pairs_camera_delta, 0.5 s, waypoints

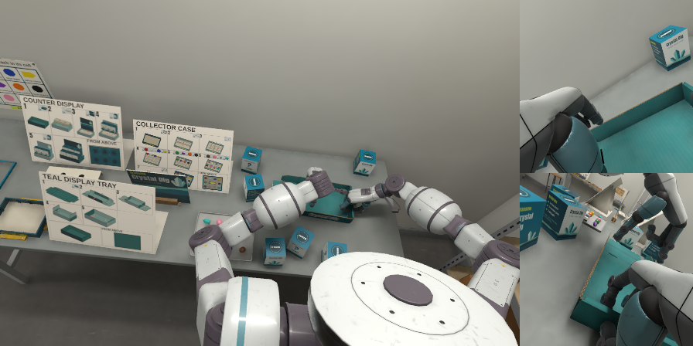R 403 169 1462, -21 59 78, -96 -26 -6, 0, tips 24 40 131, 33 65 134, 9 56 75. L 228 71 1409, -8 55 83, -6 83 -56, 83, tips 22 14 152, 22 -125 154, 8 -54 93. Base. Camera 1269, 9 -58 -81

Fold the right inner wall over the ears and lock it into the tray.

R: position x=+25 y=+0 z=+10 rotation rx=-1.6 ry=-2.5 rz=-2.4 thumb thumb_x=+1 thumb_y=+12 thumb_z=-3 index index_x=-3 index_y=-7 index_z=-5 middle middle_x=+0 middle_y=-1 middle_z=+4 | L: position x=-18 y=-29 z=+19 rotation rx=-3.4 ry=+8.1 rz=+23.6 grip=-28 thumb thumb_x=+0 thumb_y=-22 thumb_z=+2 index index_x=-1 index_y=+13 index_z=+1 middle middle_x=+0 middle_y=+0 middle_z=+0 | base forward=+0 left=+0 turn_left=+0.0
